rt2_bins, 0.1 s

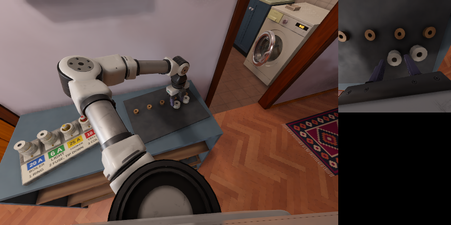R 734 -78 860, 0 0 -100, 53 -85 -1, 52. Base. Camera 244 -5 1422, 60 -4 -80, -6 -100 0

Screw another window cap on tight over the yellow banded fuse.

0 128 128 124 128 128 128 135 128 128 128
